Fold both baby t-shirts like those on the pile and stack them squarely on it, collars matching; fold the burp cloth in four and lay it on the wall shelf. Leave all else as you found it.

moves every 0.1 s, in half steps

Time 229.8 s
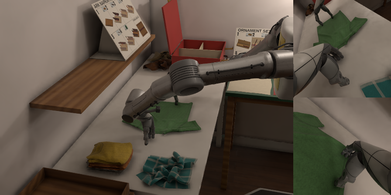C527 R519723662497600501405497530089t510497633i525602635m506601635r489603631e627679689 L494718564504596473481474405075t511494634i525404635m507403635r489403632e528615499

Rt500503501
hold
R502498500t500503501
R502488500t500503501
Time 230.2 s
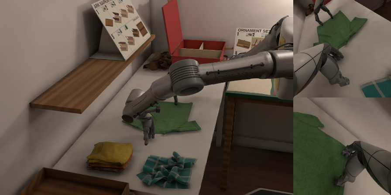C527 R519723662497600501405497530087t510499634i525602635m506602635r489603631e627679689 L494718564504596473481474405075t511494634i525404635m507403635r489403632e528615499

R504474499
R508456497500498500500t500501500
R515446494500496500500
R527444492500494500500e505478523
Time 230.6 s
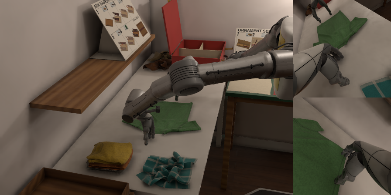C527 R521714662497600501404496528085t510501634i525602635m506602635r489603631e627677691 L493718564504596473481474405075t511494634i525404635m507403635r489403632e528615499

R538450489500494500500e515480524
R548462487500494500500t500499500e523486522
R554470488500494500500
R559480486
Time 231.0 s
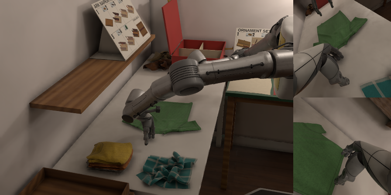C527 R530706659496600501403496524086t510500634i525602635m506602635r489603631e632674696 L494718564504596473481474405075t511494634i525404635m507403635r489403632e528615499

R557484486500496498500
R548492487500496498500
R536496491500496498500
R521500495
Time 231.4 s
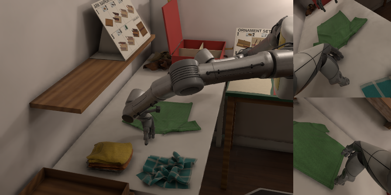C527 R539705657496600501402496522086t510500634i525602635m506602635r489603631e639675698 L494718564504596473481474405075t511494634i525404635m507403635r489403632e528615499

hold
hold
R502498498
Ri500498500m500498500r500498500 L502496498t500498500i500502500m500502500r500501500
R507500497t501503500i500494500m500495500r500494500 L506486499504494501500t501495500i500505500m500505500r500504500
